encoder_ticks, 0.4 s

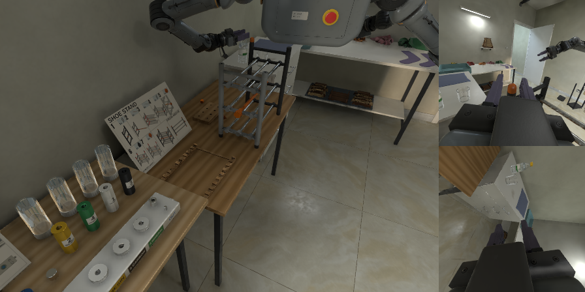R joints 2 55 -2 121 -48 -13 -28, 520 -253 468, 67 55 -50, 37 34 87, 40. L joints -19 73 -24 111 20 41 52, 432 273 456, 58 -81 13, -80 -59 -9, 37. Torso joints 624. Base. Camera -1055 100 862, 77 16 -62, 21 -98 0
2075,2673,2027,3420,1503,1906,1727,40,1832,2883,1775,3308,2278,2510,2640,37,624,0,0,2048

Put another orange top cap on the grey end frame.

2075,2674,2027,3420,1503,1905,1727,40,1792,2990,1733,3281,2289,2420,2349,37,624,0,0,2048
